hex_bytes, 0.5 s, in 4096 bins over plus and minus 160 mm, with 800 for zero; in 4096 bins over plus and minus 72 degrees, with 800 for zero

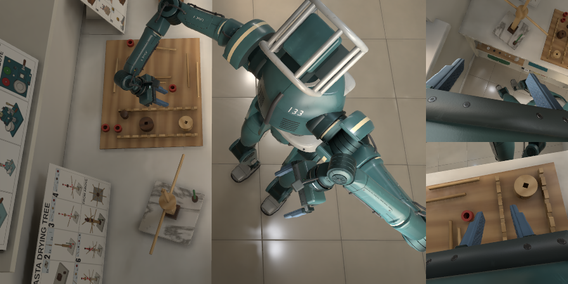R -179 1500 755, 61 79 6, 10 -1 -99, 46. L 209 1140 278, -52 85 -9, -15 1 99, 110. Base. Camera 1614, 1 94 35, 100 -1 0

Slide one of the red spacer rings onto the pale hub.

7CB3E5A006C393294D95D800800800800800800000800800800
